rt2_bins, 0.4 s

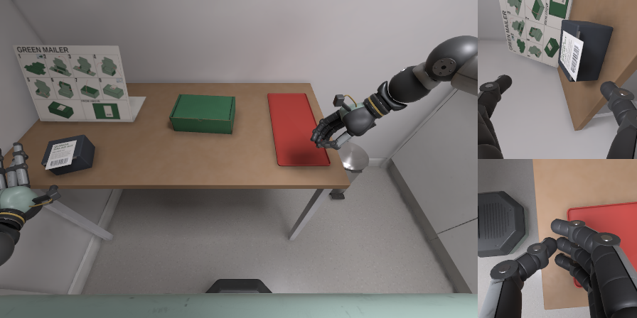R 533 -246 971, 4 57 -82, 100 -3 2, 0, tips 0 -9 145, 23 3 146, 0 6 147, -23 3 146. L 438 569 933, 92 30 -23, -22 -8 -97, 103, tips 0 60 145, 23 -103 129, 0 -60 147, -23 -103 129. Base. Head 0 52. Camera 128 0 1407, 61 0 -79, 0 -100 0

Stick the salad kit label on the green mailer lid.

0 128 128 128 128 128 128 255 128 128 128 128 128 128 128 128 128 128 128 128 134 130 121 128 126 128 84 128 123 128 128 128 128 128 134 128 128 128 128 128 128 128 128 128
